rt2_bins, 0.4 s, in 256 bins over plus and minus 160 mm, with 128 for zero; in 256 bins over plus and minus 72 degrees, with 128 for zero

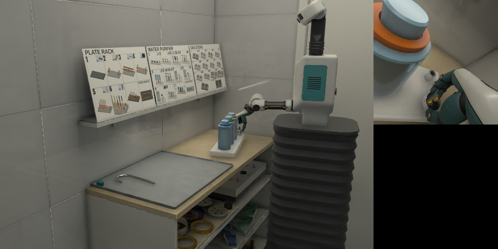R 428 -499 78, 0 1 -100, 96 -30 0, 30, tips 15 25 124, 24 70 125, 6 70 125, -10 42 56, -22 42 51. Base. Camera -52 1721 654, 35 -91 -24, -93 -36 0

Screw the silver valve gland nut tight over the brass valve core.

0 129 128 128 128 128 49 213 127 125 129 128 130 128 128 130 128 128 129 128 128 128 128 128 128 128
